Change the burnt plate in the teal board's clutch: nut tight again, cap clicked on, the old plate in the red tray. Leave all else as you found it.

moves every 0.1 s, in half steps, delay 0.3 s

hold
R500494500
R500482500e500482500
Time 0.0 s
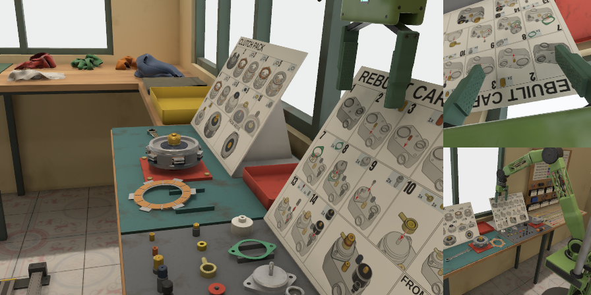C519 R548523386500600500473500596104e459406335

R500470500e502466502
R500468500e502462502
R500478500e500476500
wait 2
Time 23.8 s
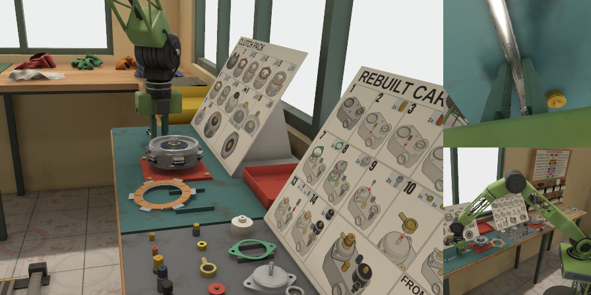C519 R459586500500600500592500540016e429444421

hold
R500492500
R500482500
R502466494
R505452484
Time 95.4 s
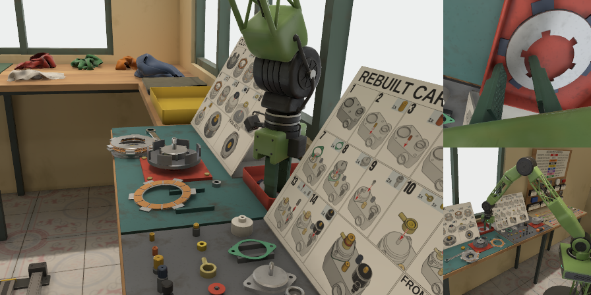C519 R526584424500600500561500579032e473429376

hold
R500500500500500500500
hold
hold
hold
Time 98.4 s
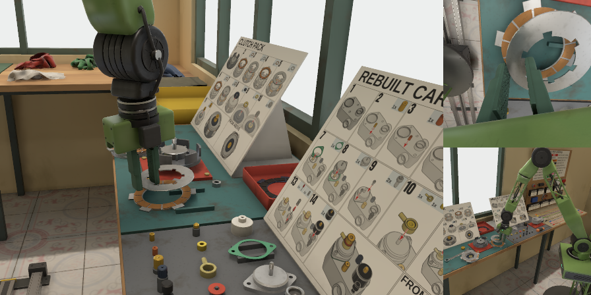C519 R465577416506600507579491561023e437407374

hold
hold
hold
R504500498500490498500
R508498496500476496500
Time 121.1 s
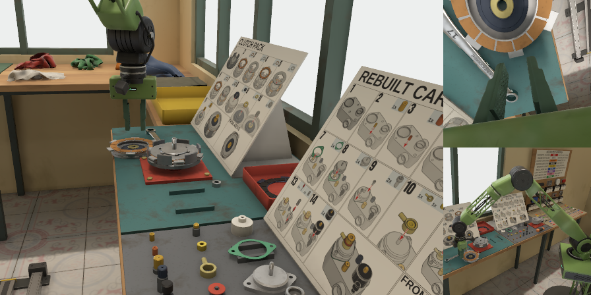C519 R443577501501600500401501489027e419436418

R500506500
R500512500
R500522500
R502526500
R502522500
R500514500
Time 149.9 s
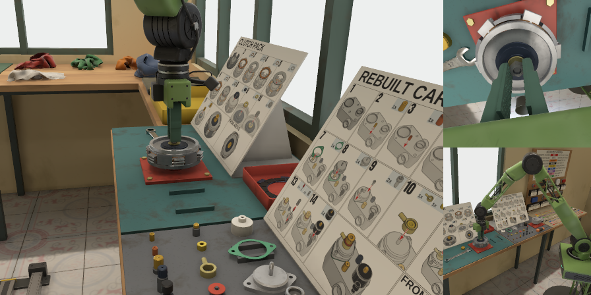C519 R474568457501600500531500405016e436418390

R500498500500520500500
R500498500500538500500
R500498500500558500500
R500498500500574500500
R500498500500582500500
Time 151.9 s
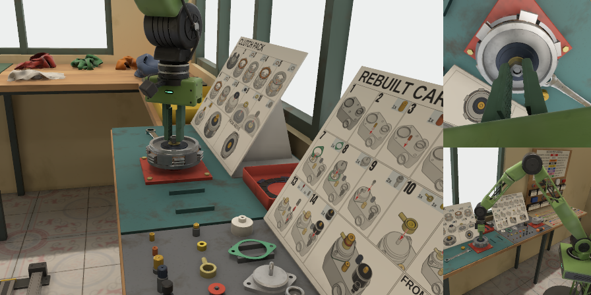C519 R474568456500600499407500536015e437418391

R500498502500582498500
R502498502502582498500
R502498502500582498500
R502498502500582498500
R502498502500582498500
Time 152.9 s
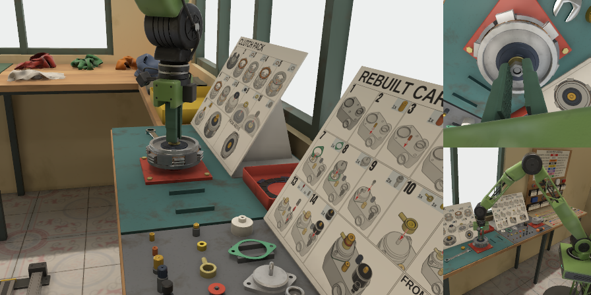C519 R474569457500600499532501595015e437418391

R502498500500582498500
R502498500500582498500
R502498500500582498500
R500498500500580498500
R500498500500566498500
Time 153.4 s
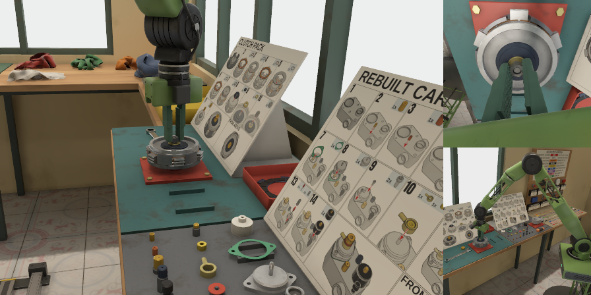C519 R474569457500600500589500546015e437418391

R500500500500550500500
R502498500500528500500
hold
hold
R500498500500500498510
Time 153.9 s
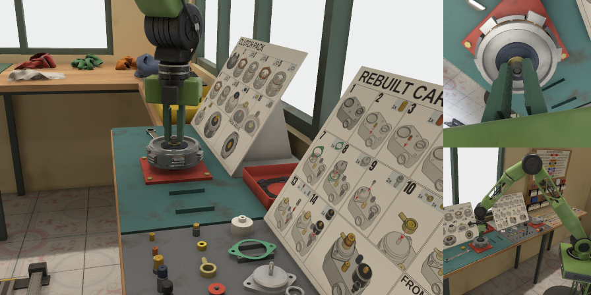C519 R474569457500600500599500483015e437418391

R500498500500500498509
hold
hold
R500502500500496500500
R500502500500480500500
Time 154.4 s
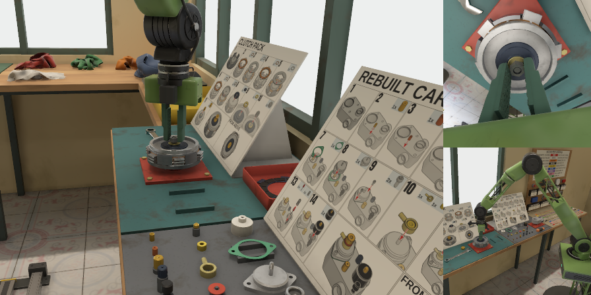C519 R474568457501600500598499479025e436418391

R500500500500462500500
R500500500500442500500
R500500500500426502500
R500500500500418502500
R500500500500418500500
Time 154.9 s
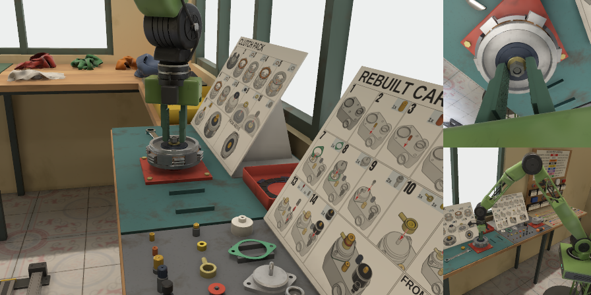C519 R474569457501600500600499493025e436418391

R500500500500418500500
R500500500500418500500
R500500500500418500500
R500500500500418500500
R500500500500418500500
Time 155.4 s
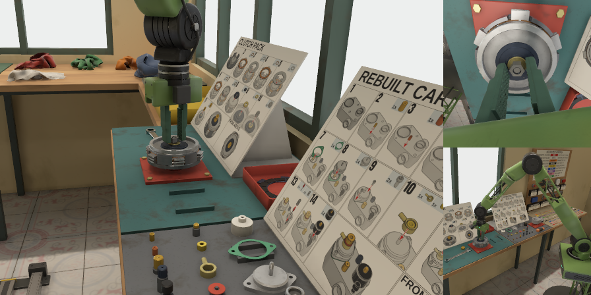C519 R474569457500600500579500562025e437418391

R500500500500418500500
R500500500498418500500
R500500500498418500500
R500500500500418500500
R500500500500418500500
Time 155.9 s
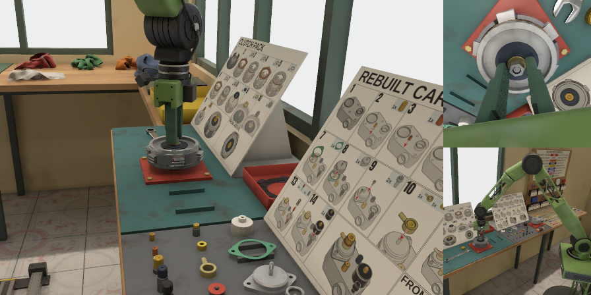C519 R474568457500600500514500599025e437418390

R500500500500418500500
R500500500500418500500
R500500498500418500500
R500500500498418500500
R500500500498418500500
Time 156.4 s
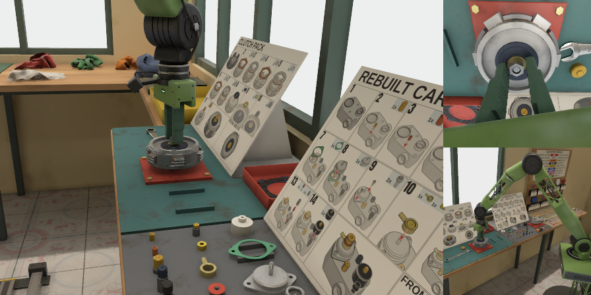C519 R474569457501600500441500581025e436418391

R500500500500418500500
R500500500500418502500
R500500500500418500500
R500500500500418500500
R500498500500418500500
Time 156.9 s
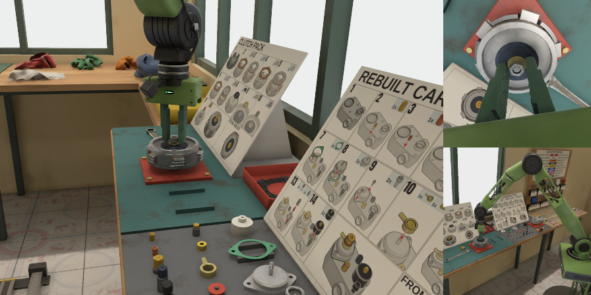C519 R474569457501600500402501518025e436418391

R502500500500418500500
R500502500498418500500
R500500500498418500500
R500500500500418500500
R500500500500418500500
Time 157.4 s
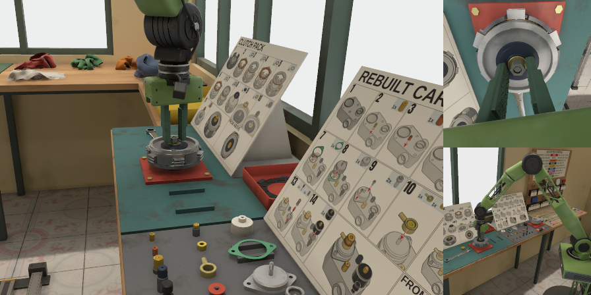C519 R474568457500600500417500445025e437418390

R500500500500418500500
R500500500500418500500
R500500500500422500500
R500500500500434500500
R500500500500450500500
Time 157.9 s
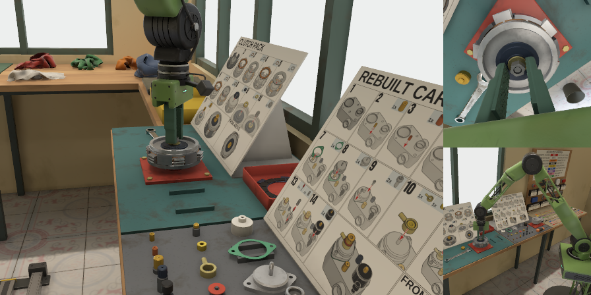C519 R474569457501600500478500402025e436418391

R500498500500472500500
R500500500
hold
R500500500500502500475
hold
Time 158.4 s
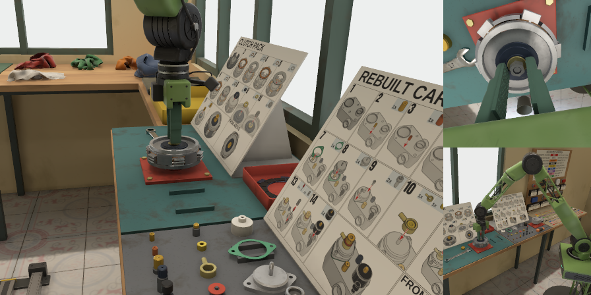C519 R474568457501600500531500405025e436418390

R500500500500500500500
hold
hold
hold
R500500500500502500500
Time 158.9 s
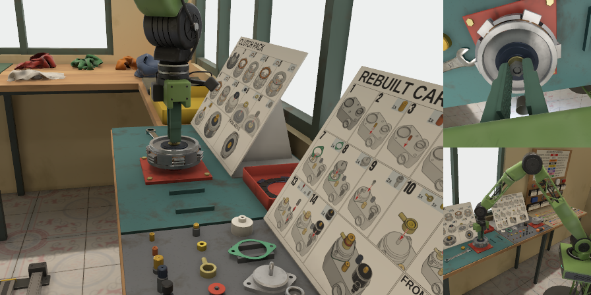C519 R474568457501600500531500405016e436418391

R500500500500518500500
R500500500500538500500
R500500500500560500500
R500500500500574500500
R500500500500580500500
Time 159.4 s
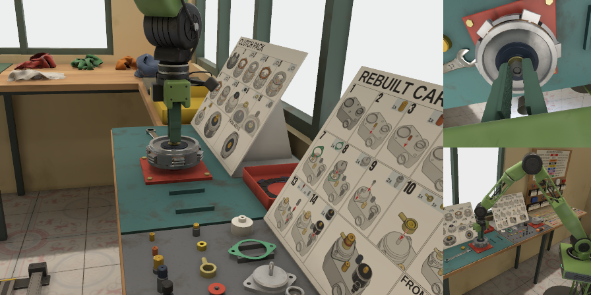C519 R474569457501600500526500403015e436418391

R500500500500582500500
R500500502500582500500
R500500502500582500500
R500500502502582500500
R500500502502582498500
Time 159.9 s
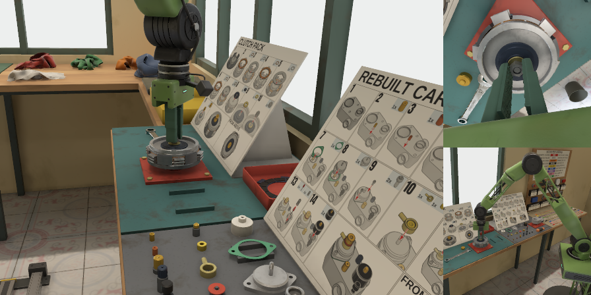C519 R474569457500600499461500408015e436418391

R500500502500582500500
R500500502500582500500
R500500502500582498500
R500500502500582498500
R500500502502582500500
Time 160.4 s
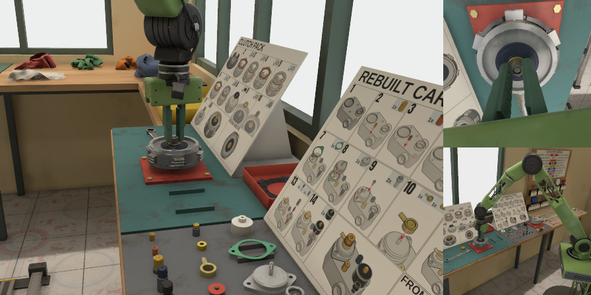C519 R474569456500600499408500461015e437418391

R500500502502582500500
R500500502500582498500
R500500502500584498500
R500500502500584498500
R502500502502582498500
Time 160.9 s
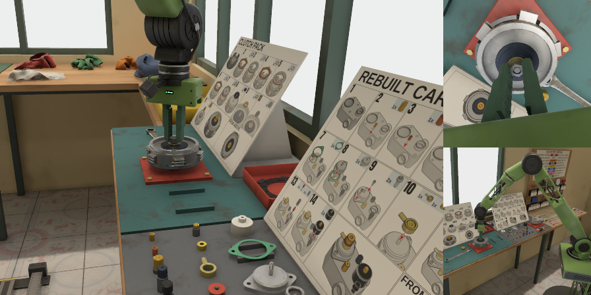C519 R474569456500600499406500535015e437418391

R502500502502582498500
R502500502500582498500
R500500502500582500500
R500500502500582500500
R502500502500582498500
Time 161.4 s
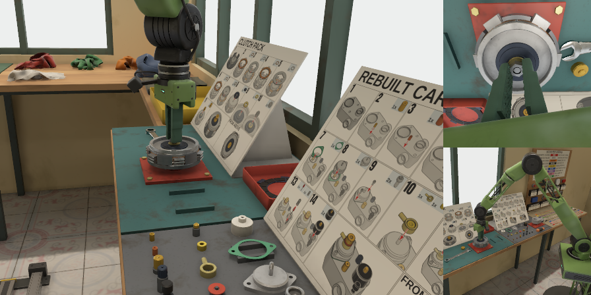C519 R474569457500600499458500591015e437418391

R502500500500582498500
R502500500500582498500
R502500502500582498500
R500500502500582498500
R502500500500582498500
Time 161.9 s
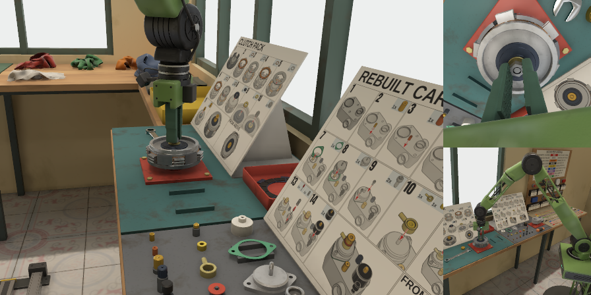C519 R474569457500600499532501595015e437418391

R502500500500582498500
R502500500502582498500
R500500500502582498500
R500500500500580498500
R500500500500568500500
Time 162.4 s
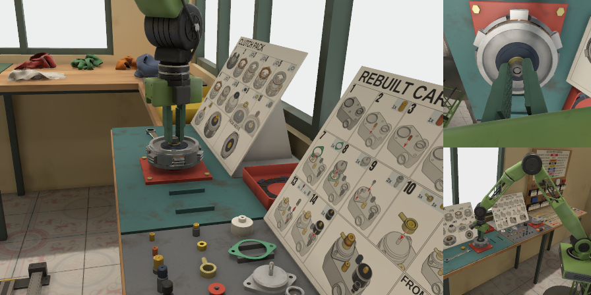C519 R474569457500600499589500546015e437418391

R500500500500550500500
R502500500500528498500
hold
hold
hold
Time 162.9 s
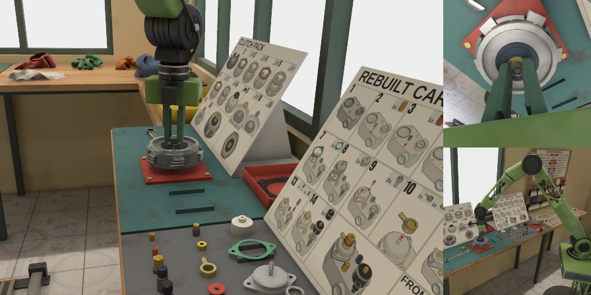C519 R474569457500600500599500483015e437418391

R500500500500500500510
R500500500500500500509
hold
hold
R500500500500490498500
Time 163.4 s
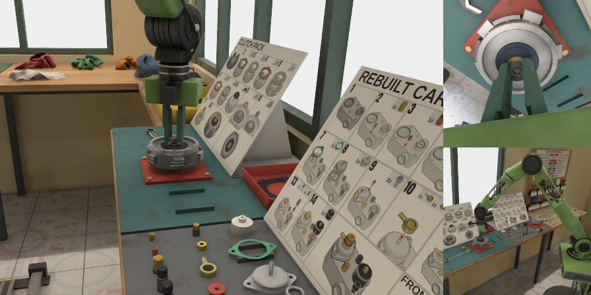C519 R474569457500600500598500479020e437418391

R500500500500472500500
R500500500500450500500
R502500500500432500500
R500500500500422500500
R500500500500418500500
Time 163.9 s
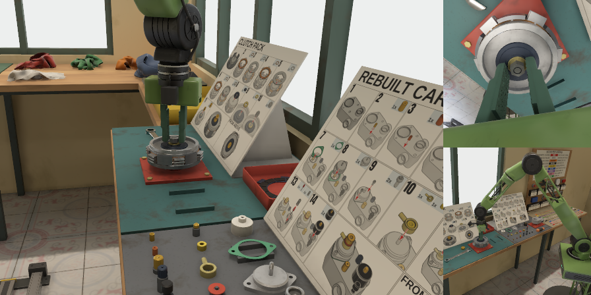C519 R474569457500600500600500493025e437418391

R500500500500418500500
R500500500500418500500
R500500500500418500500
R500500500498418500500
R500500500498418500500
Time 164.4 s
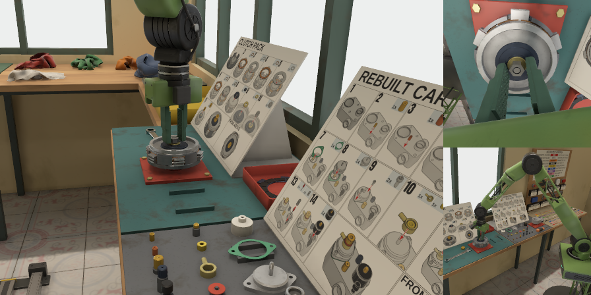C519 R474569457500600500579500561025e437418391

R500500500500418502500
R500500500500418502500
R500500500500418500500
R500500500500418500500
R500500500500418500500
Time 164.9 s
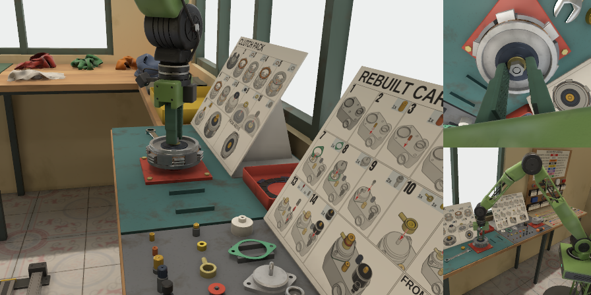C519 R474569457500600500514500599025e437418391

R500500500500418500500
R500500500500418500500
R500500500500418500500
R500500500498418500500
R500500500498418500500
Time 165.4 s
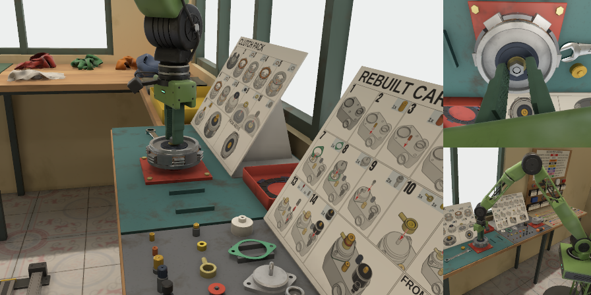C519 R474569457500600500442500581025e437418391

R500500500500418500500
R500500500500418500500
R500500500500418500500
R500500500500418500500
R500500500500418500500
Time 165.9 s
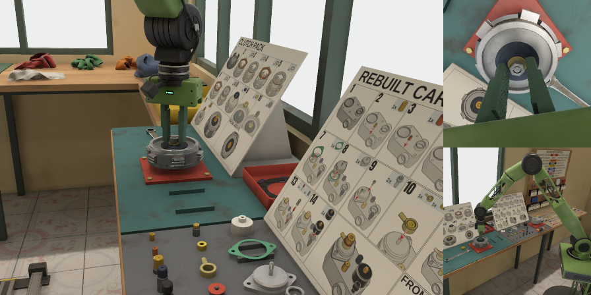C519 R474569457500600500402501518025e437418391

R500500500500418500500
R500500500500418500500
R500500500498418500500
R500500500498418500500
R500502500500418500500
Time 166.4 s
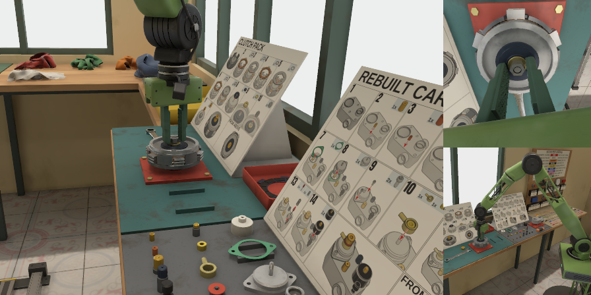C519 R474569457501600500417500445025e436418391

R500500500500418500500
R500500500500418500500
R500500500500418500500
R500500500500426500500
R500500500500442500500
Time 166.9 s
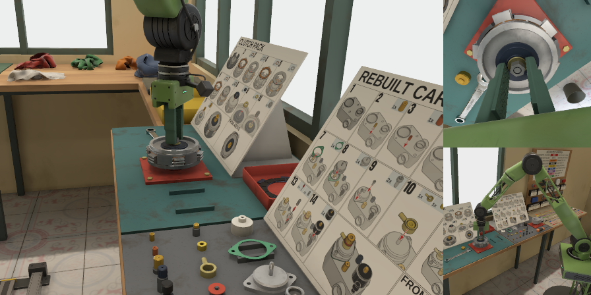C519 R474569457501600500478500402025e436418391

R500500500500462500500
R500500500500482500500
R500500500
hold
R500500500500502500475
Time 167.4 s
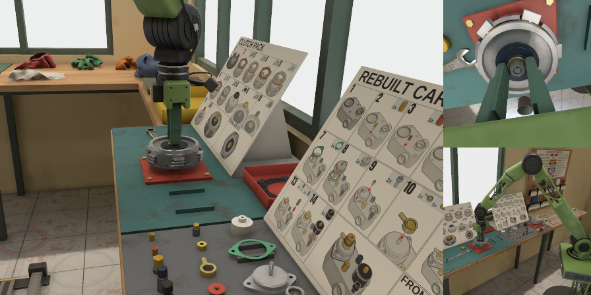C519 R474569457501600500531500405025e436418391

hold
R500500500
hold
hold
hold
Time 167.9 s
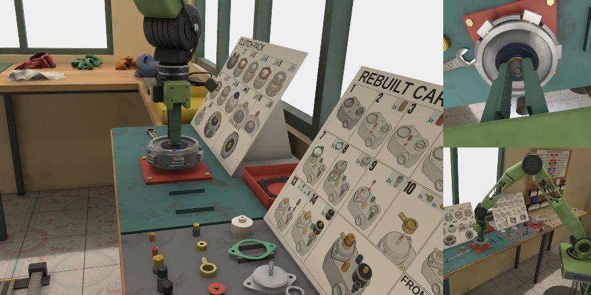C519 R474569457501600500531500405017e436418391

hold
hold
R500498500500510500500
R500498500500528500500
R500498500500548500500
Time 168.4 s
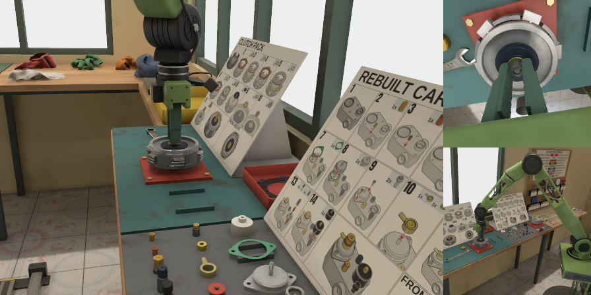C519 R474569457501600500531500405015e436418391

R500498500500566500500
R500498500500578500500
R500498500500582500500
R500498502500582500500
R500498502500582500500
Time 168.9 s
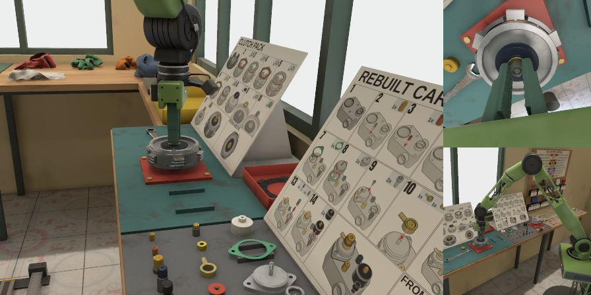C519 R474569457501600500490500400015e437418391

R500498502500582500500
R500498502500582500500
R500498502502582500500
R500498502502582498500
R500498502500582498500
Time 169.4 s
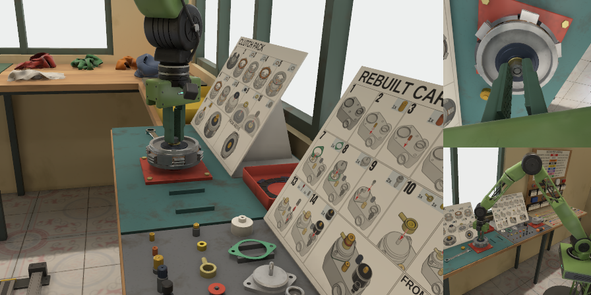C519 R474569457500600499424500435015e437418391

R500498502500582500500
R500498502502582500500
R500498502502582498500
R500498502500582498500
R500498502500582500500
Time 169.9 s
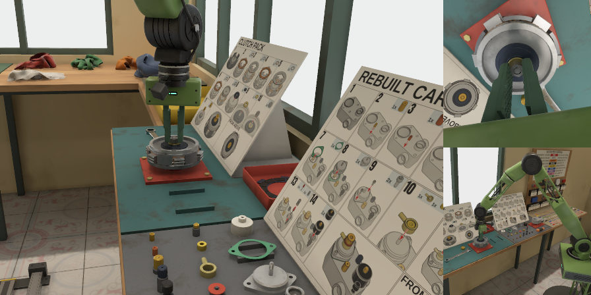C519 R474569456500600499400500506015e437418391

R500498502502582500500
R502498502500582498500
R500498502500584498500
R500498502502584498500
R502498502502582498500
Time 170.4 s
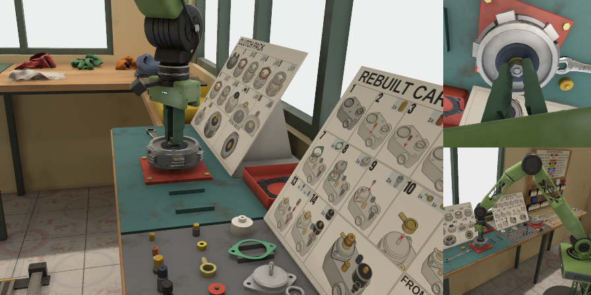C519 R474569457500600499432500573015e437418391

R502498502500582500500
R502498502500582500500
R500498502500582498500
R500498502500582498500
R502498500500582498500
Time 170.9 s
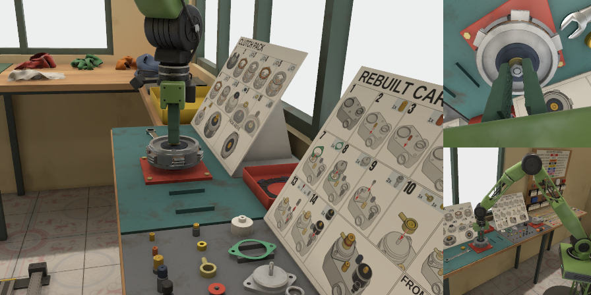C519 R474569457500600499502501600015e437418391

R502498500502582500500
R502498500502582498500
R500498500500582498500
R500498500500582500500
R500498500500582500500
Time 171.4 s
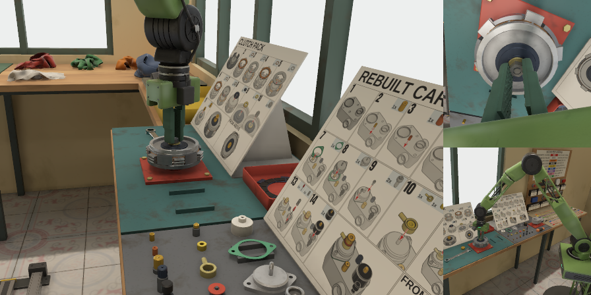C519 R474569457500600500571500571015e437418391

R502498500500582498500
R500498500500574498500
R500498500500560500500
R500498500500538500500
R502498500500518498500
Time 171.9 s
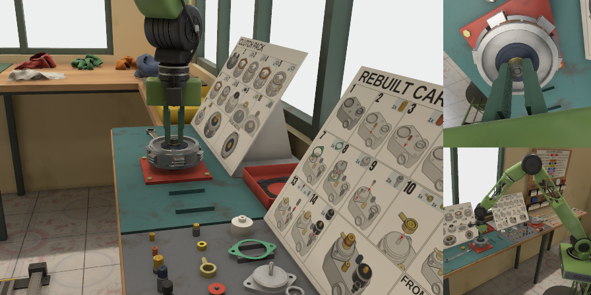C519 R474569457500600500600500503015e437418391

hold
hold
R500498500500500500510
R500498500500498500509
hold
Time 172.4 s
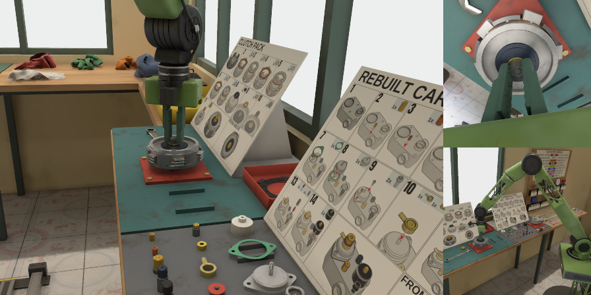C519 R474569457500600500598500479015e437418391

R500500500500500498500
R500502500500498498500
R500500500500482500500
R500500500500462500500
R500500500500440500500
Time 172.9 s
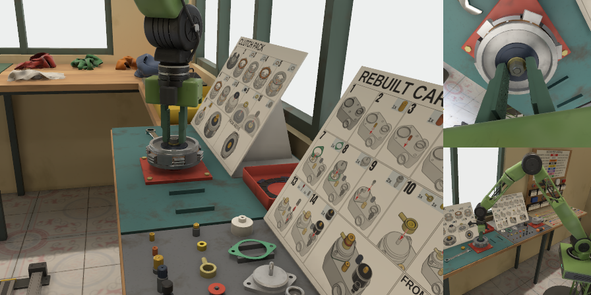C519 R474569457500600500598500479025e437418391

R500500500500426500500
R500500500500420500500
R500500500500418500500
R500500500500418500500
R500500500498418500500
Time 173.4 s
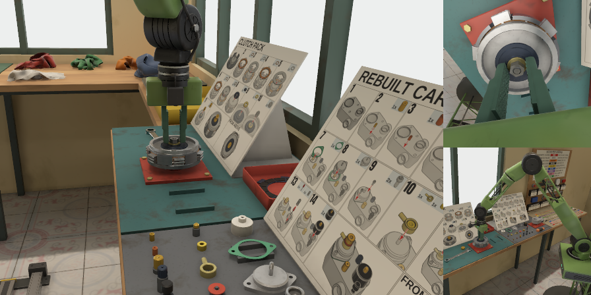C519 R474569457500600500598500520025e437418391

R500500500498418500500
R500500500500418502500
R500500500500418502500
R500500500500418500500
R500500500500418500500
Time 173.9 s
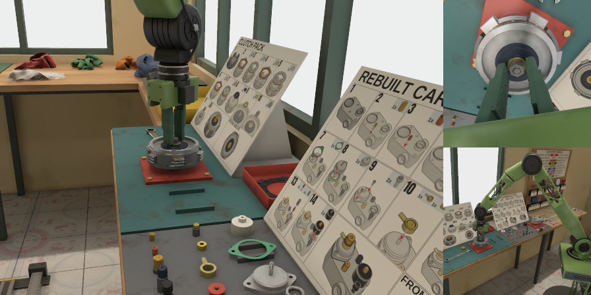C519 R474569457500600500550500586025e437418391

R500500500500418500500
R500500500500418500500
R500500500500418500500
R500500500500418500500
R500500500498418500500
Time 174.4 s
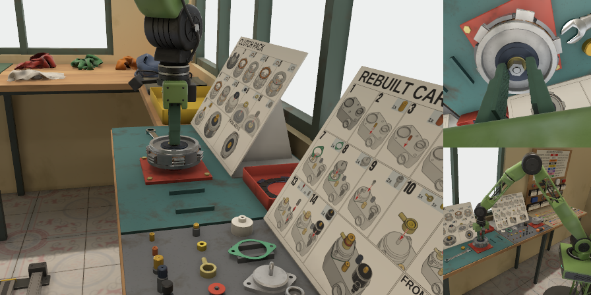C519 R474569457500600500476500597025e437418391

R500500500498418500500
R500500500500418500500
R500500500500418500500
R500500500500418500500
R500500500500418500500
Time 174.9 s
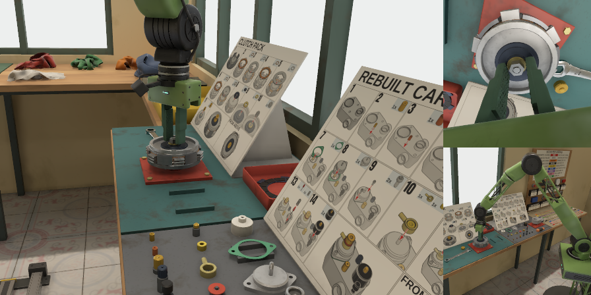C519 R474569457500600499416501554025e437418391

R500500500500418500500
R500500500500418500500
R500500500498418500500
R500500500498418500500
R500502500500418500500
